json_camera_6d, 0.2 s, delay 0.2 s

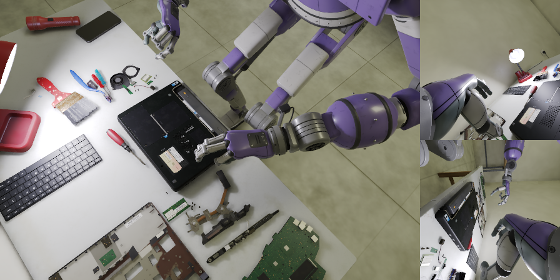R -165 -253 838, -69 69 23, 52 69 -50, 40, tips 15 9 116, 15 84 117, 7 44 74, -10 40 66. L 8 39 699, -66 44 61, 73 17 67, 71, tips 15 -4 125, 24 -89 126, 7 -90 125, -10 -40 66. Base. Camera 788, 8 -45 -89
{"right": {"position": [-0.165, -0.253, 0.838], "rotation": [0.503, 0.227, 0.834, 0.524, 0.687, -0.503], "gripper": 0.040, "thumb": [0.015, 0.009, 0.116], "index": [0.015, 0.084, 0.117], "middle": [0.007, 0.044, 0.074], "ring": [-0.010, 0.040, 0.066]}, "left": {"position": [0.008, 0.039, 0.699], "rotation": [-0.197, -0.880, 0.431, 0.725, 0.165, 0.668], "gripper": 0.071, "thumb": [0.015, -0.004, 0.125], "index": [0.024, -0.089, 0.126], "middle": [0.007, -0.090, 0.125], "ring": [-0.010, -0.040, 0.066]}, "base": [0.000, 0.000, 0.000]}

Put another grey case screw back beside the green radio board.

{"done": true}
